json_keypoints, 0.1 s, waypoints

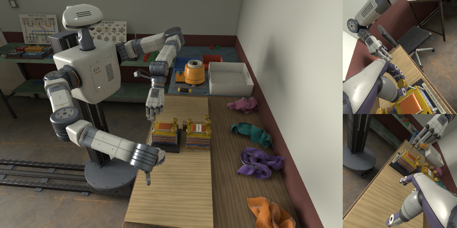R 628 -298 142, 0 1 -100, -41 91 1, 96, tips 15 -10 123, 24 103 125, 6 105 125, -10 40 66, -21 39 60. L 494 -83 204, 0 0 -100, -33 94 0, 18, tips 15 -29 124, 23 -62 126, 6 -62 125, -10 -43 56, -22 -42 51. Base. Camera 963 -698 807, -41 68 -61, 86 50 -2
{"right": {"points": [627.7, -299.1, 262.3, 651.2, -351.4, 141.9, 604.0, -245.4, 142.6], "thumb": [14.7, -10.4, 123.2], "index": [23.7, 102.8, 125.3], "middle": [6.3, 104.7, 125.3], "ring": [-9.7, 40.3, 65.9], "little": [-21.4, 38.8, 59.6]}, "left": {"points": [494.6, -82.9, 323.7, 488.0, -64.9, 203.8, 500.5, -100.7, 203.7], "thumb": [15.1, -29.0, 124.2], "index": [23.3, -61.8, 125.5], "middle": [5.8, -62.0, 125.4], "ring": [-10.4, -43.1, 55.7], "little": [-21.8, -41.5, 51.0]}, "base": [0.0, 0.0, 0.000]}

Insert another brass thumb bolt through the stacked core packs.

{"right": {"points": [627.8, -298.7, 262.0, 651.0, -351.1, 141.6, 604.1, -245.0, 142.3], "thumb": [14.8, -10.4, 123.2], "index": [23.7, 104.4, 125.3], "middle": [6.2, 104.4, 125.3], "ring": [-9.7, 40.4, 65.7], "little": [-21.2, 38.7, 59.6]}, "left": {"points": [491.0, -81.7, 316.6, 490.4, -71.1, 196.5, 498.1, -93.1, 196.8], "thumb": [16.2, -48.7, 118.1], "index": [21.8, -51.9, 122.5], "middle": [5.6, -52.4, 121.3], "ring": [-10.6, -43.5, 55.4], "little": [-21.3, -41.5, 51.0]}, "base": [0.0, 0.0, 0.001]}
